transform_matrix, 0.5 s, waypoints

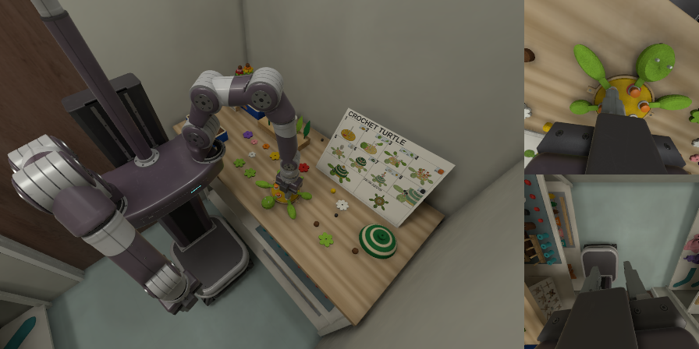R 414 -125 123, 1 0 -100, 18 -98 0, 44. L 308 374 41, 1 0 -100, -97 -26 -1, 0. Base. Camera 668 -26 876, -49 37 -79, 65 76 -4
right matrix: 0.984 0.177 0.009 0.414 0.177 -0.984 0.002 -0.125 0.010 -0.001 -1.000 0.123; gripper: 0.044
left matrix: 0.257 -0.966 0.008 0.308 -0.966 -0.257 0.003 0.374 -0.001 -0.008 -1.000 0.041; gripper: 0.000
base: 0.000 0.000 0.000

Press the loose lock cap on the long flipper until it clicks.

right matrix: 0.984 0.177 0.009 0.414 0.177 -0.984 0.002 -0.125 0.009 0.000 -1.000 0.123
left matrix: 0.257 -0.966 0.008 0.307 -0.967 -0.257 0.002 0.372 0.000 -0.008 -1.000 0.027
